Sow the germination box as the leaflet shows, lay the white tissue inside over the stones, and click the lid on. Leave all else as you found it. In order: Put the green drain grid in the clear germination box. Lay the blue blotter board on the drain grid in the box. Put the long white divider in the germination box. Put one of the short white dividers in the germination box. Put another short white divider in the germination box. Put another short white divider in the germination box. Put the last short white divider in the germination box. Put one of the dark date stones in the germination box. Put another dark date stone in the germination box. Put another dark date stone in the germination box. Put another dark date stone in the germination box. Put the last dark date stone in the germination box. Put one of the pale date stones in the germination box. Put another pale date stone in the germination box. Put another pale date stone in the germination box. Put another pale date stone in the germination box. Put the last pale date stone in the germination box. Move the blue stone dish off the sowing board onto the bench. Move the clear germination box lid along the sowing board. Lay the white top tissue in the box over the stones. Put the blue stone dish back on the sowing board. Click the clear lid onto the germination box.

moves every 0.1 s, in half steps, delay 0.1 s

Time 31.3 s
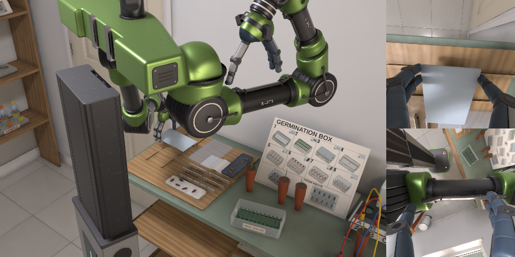C532 R544619508500600500584500555126t500425646i512574647m488574647e590641534 L472796711500600500567500574100t500559646i512441647m488441647e451724611

L587484359498572498500
L591492355500574496500
L593496352500576496500
L593496352500576496500
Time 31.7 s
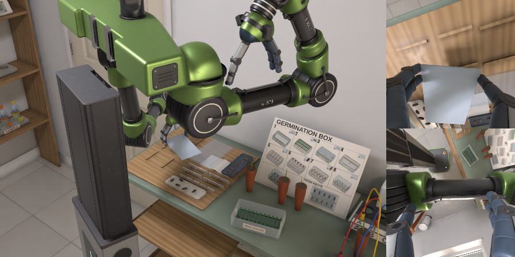C532 R544619508500600500584500555126t500425646i512574647m488574647e590641534 L487793689501600500590499543100t500559646i512441647m488441647e451727596

L591496353498576496500
L591496353498576496500
L591496355498576494500
L593498352500576494500
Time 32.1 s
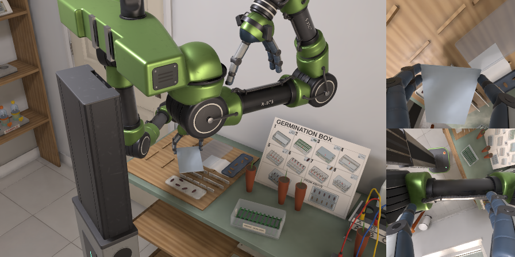C532 R544619508500600500584500555126t500425646i512574647m488574647e590641534 L502792665502600500600498501100t500559646i512441647m488441647e449728585

L593496354500576494500
L593496352500576494500
L591496353500576496500
L591498353500576496500
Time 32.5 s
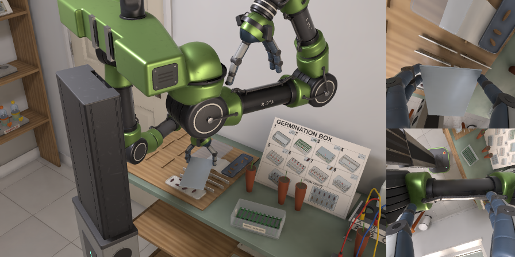C532 R544619508500600500584500555126t500425646i512574647m488574647e590641534 L515791644503600499593497464100t500558646i512441647m488441647e447728581

L591498355500576496500
L595498356500576494500
L600498360500576494500
L610498367502578494500
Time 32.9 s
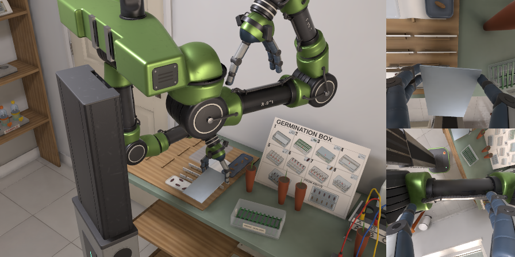C532 R544619508500600500584500555126t500425646i512574647m488574647e590641534 L531791621504600499570496429100t500558646i512441647m488441647e448728581

L619500377502578494500
L632500388502580494500
L641502401502578494500
L650504416502578496500
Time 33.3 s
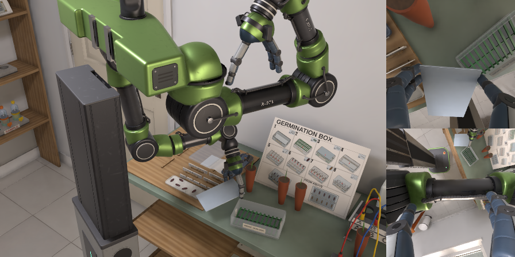C532 R544619508500600500584500555126t500425646i512574647m488574647e590641534 L552791599506600499527497404100t500558646i512441647m488441647e466726588

L653504430502576496500
L642502443502568496500
L627502454502560496500
L604500464502550496500
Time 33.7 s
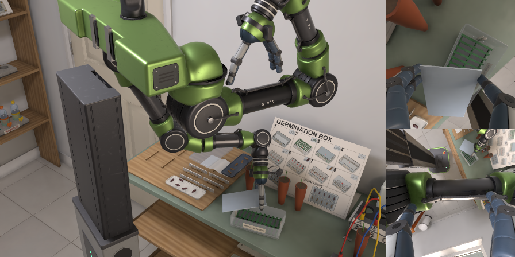C532 R545619508500600500584500555126t500425646i512574647m488574647e590641534 L575793588507600497490498401100t500558646i512441647m488441647e489718590

L582500474502538496500
L555498482502528496500
L529496490500516498500
hold
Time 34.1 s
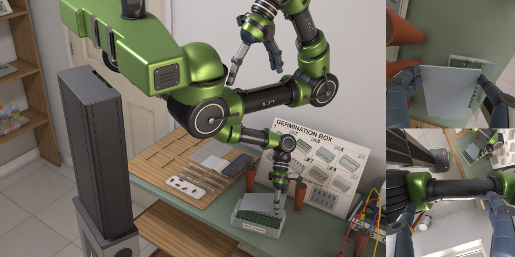C532 R545619507500600500584500555126t500425646i512574647m488574647e590641534 L591793583508600497466500406100t500558646i512441647m488441647e514700591

L498494498500504500500
hold
hold
hold
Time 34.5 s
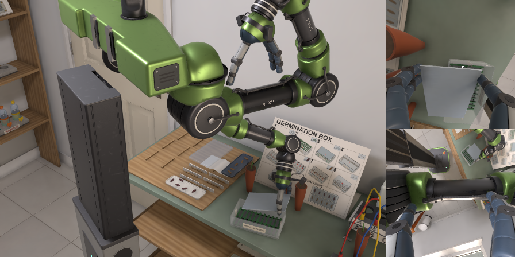C532 R545619507500600500584500555126t500425646i512574647m488574647e590641534 L593793583508600496462500407100t500558646i512441647m488441647e520694591

hold
L485500483500500502500
L475502466502500506500
L466502446503500510500
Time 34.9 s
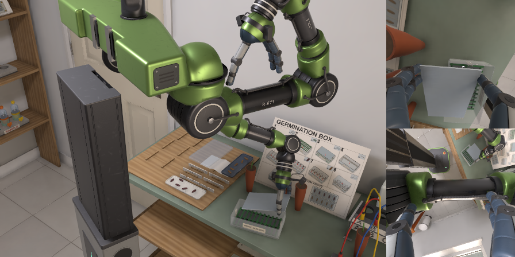C532 R545619508500600500584500555126t500425646i512574647m488574647e590641534 L592793582508600496462500408100t500558646i512441647m488441647e519694591

L461504443
L462512453498500500500
L462522471495500490500
L465528491493500483500
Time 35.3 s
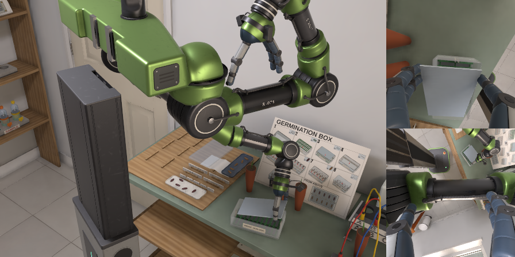C532 R545619507500600500584500555126t500425646i512574647m488574647e590641534 L587795574504600498462499408100t500558646i512441647m488441647e513702586

L468528502490500479500
L478520506493500483500
hold
hold
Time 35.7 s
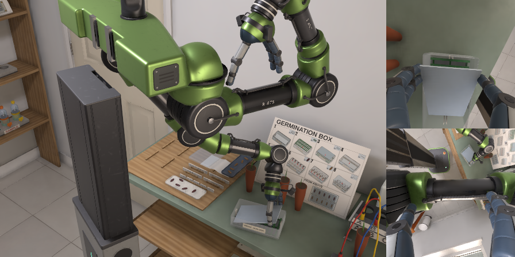C532 R545619508500600500584500555126t500425646i512574647m488574647e590641534 L583799573514599493462499408100t500558646i512441647m488441647e501712586

hold
L498498500
hold
hold
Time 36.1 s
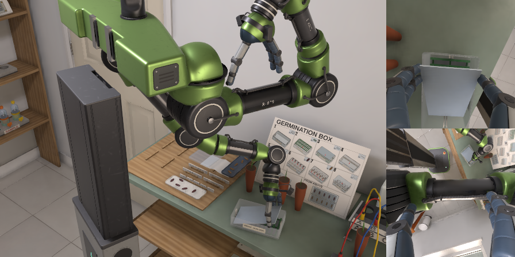C532 R545619507500600500584500555126t500425646i512574647m488574647e590641534 L582800573516598493462499408100t500558646i512441647m488441647e500712586

hold
L494498502
L494498502
L494498502
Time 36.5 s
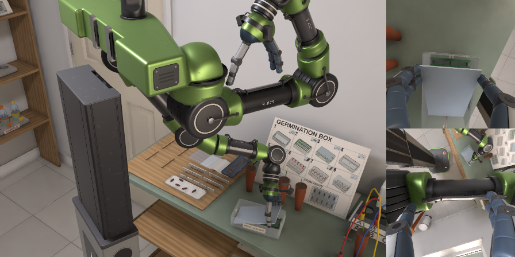C532 R545619508500600500584500555126t500425646i512574647m488574647e590641534 L582800573516598493462499408100t500558646i512441647m488441647e500713586

hold
hold
Lt500487501i500510501m500510501
Lt500495501i500504501m500504501
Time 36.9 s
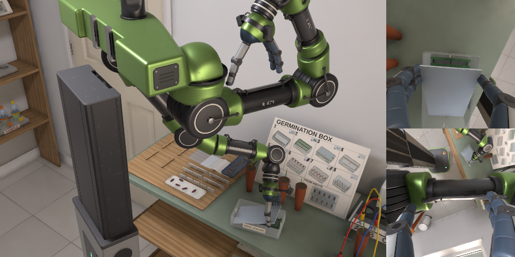C532 R545619507500600500584500555126t500425646i512574647m488574647e590641534 L582800573516598493462499408100t500558646i512441647m488441647e499713586

Lt500501500i500499500m500499500
Lt500502500i500498500m500498500
Lt500503500i500497500m500497500
Lt500504500i500496500m500496500
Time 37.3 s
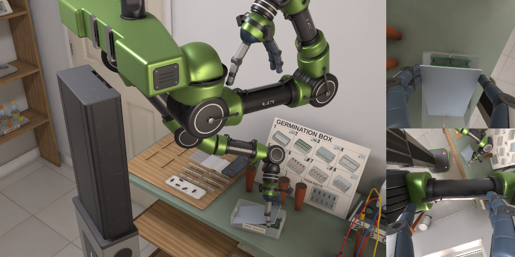C532 R545619508500600500584500555126t500425646i512574647m488574647e590641534 L582800573516598493462499408105t500561646i512439647m488439647e499713586

Lt500506500i500495500m500495500
Li500497500m500497500
hold
hold
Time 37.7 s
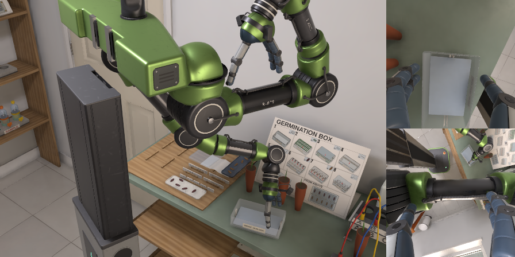C532 R545619508500600500584500555126t500425646i512574647m488574647e590641534 L582800573516598493462499408115t500566646i512434647m488434647e499713586

hold
hold
L496496500
L490484503503500508500
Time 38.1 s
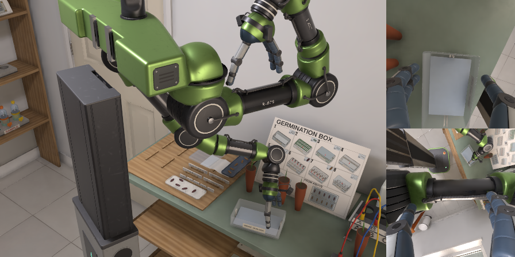C532 R545619508500600500584500555126t500425646i512574647m488574647e590641534 L582800573516598493462499408116t500567646i512434647m488434647e499713586

L484468505507500517500
L479456508512500523500
L479452508512500525500
L482464505510500519500
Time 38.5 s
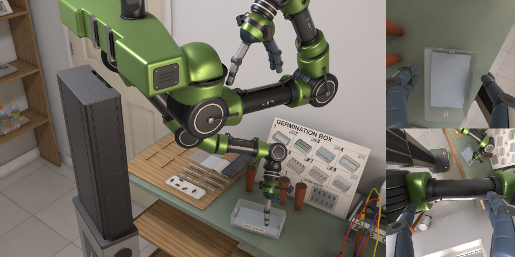C532 R545619508500600500584500555126t500425646i512574647m488574647e590641534 L580796574509600496462499408116t500567646i512434647m488434647e500712586

hold
hold
hold
L496498502
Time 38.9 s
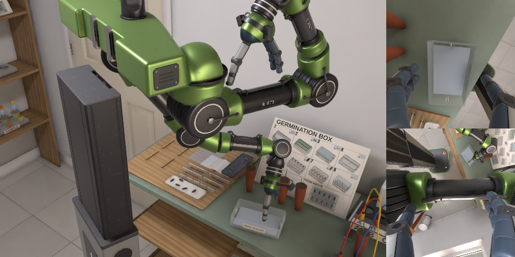C532 R545619507500600500584500555126t500425646i512574647m488574647e590641534 L578792575500600500462500408116t500567646i512434647m488434647e501712585

hold
Li500499500
Lt500502500i500498500m500498500
Lt500505500i500495500m500495500
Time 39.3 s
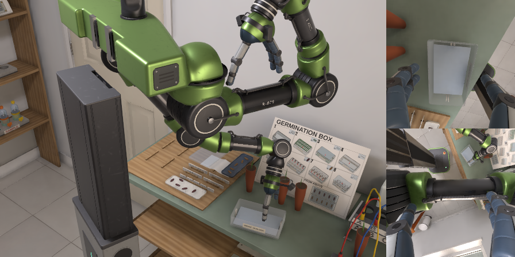C532 R545619508500600500584500555126t500425646i512574647m488574647e590641534 L578792575500600500462500408116t500567646i512434647m488434647e501711585

Lt500507500i500493500m500493500
Lt500506500m500494500
hold
hold
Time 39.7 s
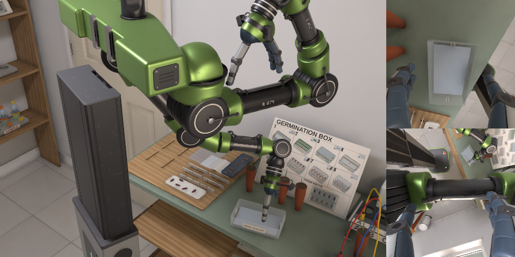C532 R545619508500600500584500555126t500425646i512574647m488574647e590641534 L578792575500600500462500408126t500575645i512426647m488426647e501711585

hold
hold
L485492513500492500500
L470484528500480500500
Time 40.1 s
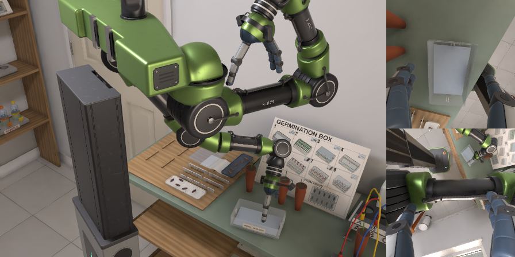C532 R545619508500600500584500555126t500425646i512574647m488574647e590641534 L578792575500600500462500408126t500575645i512426647m488426647e501711585

L446472554498462500500
L426462576498448500500
L405460596498434502500
L394464606498426502500
